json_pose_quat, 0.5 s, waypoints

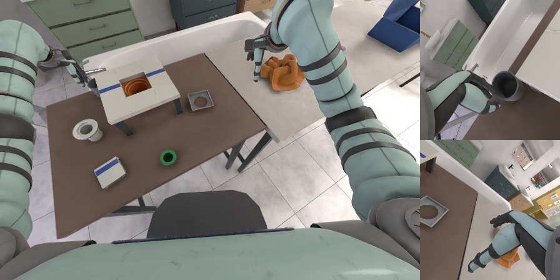R 541 -168 1009, 0 0 -100, 100 0 0, 81, tips 13 -10 103, 18 89 104, 3 90 105. L 647 483 887, -22 -5 -97, -95 -24 22, 16, tips 13 -25 105, 18 -54 105, 4 -54 105. Base. Camera 149 -3 1309, 43 -4 -90, -6 -100 1
{"right": {"position": [0.541, -0.168, 1.009], "rotation": [0.000, -0.707, -0.707, 0.001], "gripper": 0.081, "thumb": [0.013, -0.010, 0.103], "index": [0.018, 0.089, 0.104], "middle": [0.003, 0.090, 0.105]}, "left": {"position": [0.647, 0.483, 0.887], "rotation": [0.088, 0.783, -0.612, -0.071], "gripper": 0.016, "thumb": [0.013, -0.025, 0.105], "index": [0.018, -0.054, 0.105], "middle": [0.004, -0.054, 0.105]}, "base": [0.000, 0.000, 0.000]}

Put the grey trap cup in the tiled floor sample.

{"right": {"rotation": [0.001, -0.707, -0.707, 0.001]}, "left": {"position": [0.668, 0.454, 0.888], "rotation": [0.081, 0.738, -0.666, -0.075], "thumb": [0.012, -0.025, 0.105]}}
